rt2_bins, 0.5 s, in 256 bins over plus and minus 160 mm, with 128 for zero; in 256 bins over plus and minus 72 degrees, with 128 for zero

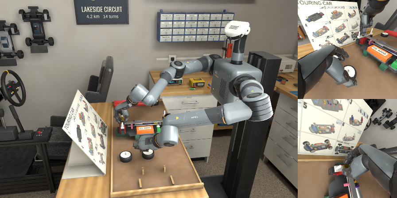R 705 86 114, 0 -1 -100, 82 -57 0, 14, tips 18 30 123, 25 59 123, 6 61 123, -14 42 57. L 578 267 71, -13 -56 -82, -98 22 0, 78, tips 17 1 123, 28 -94 125, 6 -94 125, -13 -40 66. Base. Camera 670 1166 737, -10 -91 -41, -99 10 1

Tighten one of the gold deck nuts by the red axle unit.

0 128 129 128 128 128 179 170 127 119 128 129 136 129 128 135 129 128 127 133 128 128 128 128 128 128 47 128 128 128 128 128 128 128 128 128 128 128 128 128 128 128
